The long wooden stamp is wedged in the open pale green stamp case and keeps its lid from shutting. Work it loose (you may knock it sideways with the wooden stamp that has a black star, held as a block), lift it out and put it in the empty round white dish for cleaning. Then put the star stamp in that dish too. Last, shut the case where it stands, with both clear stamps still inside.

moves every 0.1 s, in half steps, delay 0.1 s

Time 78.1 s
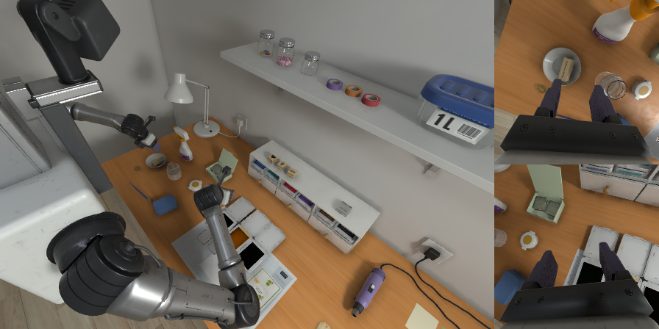C546 R487685391520570568596500471070e505680288 L396688457515594531589500455049e309628444

hold
B500499500
B500491500
B500478500
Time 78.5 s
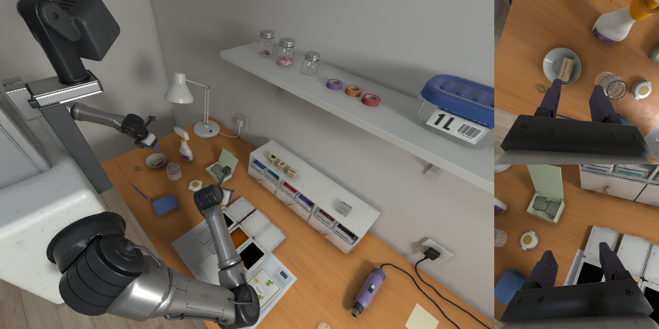C546 R488685391520570568596501471070e506680287 L396688456515594531589500455049e310627443

R504500495498500499500 B500463500
B500451500
B500445500
L502502497 B500445501
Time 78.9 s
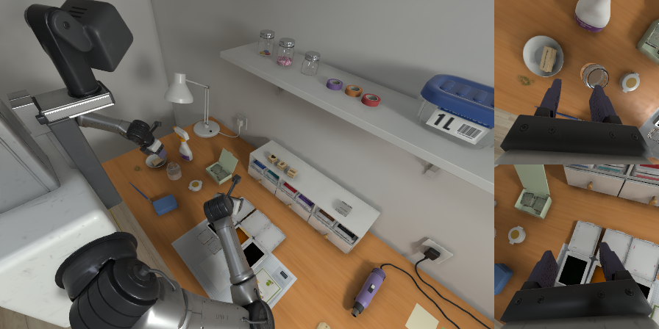C546 R501685376521571568596500471070e519680273 L410688442516594531589500455049e323627429

R500500500 B501452501
B501463500
B499477500
L494498505 B499492499
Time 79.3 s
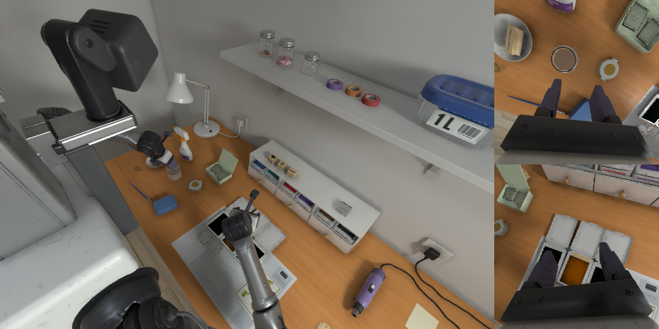C546 R514685364521571568596500471070e531680261 L423688429516594531589500455049e335627416

B501500491
B501502479
B499501466
B499500454
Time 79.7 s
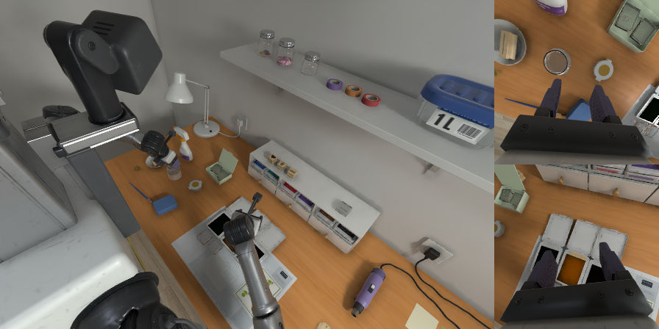C546 R517685359524571567594500466070e529680255 L429688430517594530587500450049e342627422

B501499444
B501499436
B500500430
B499500426
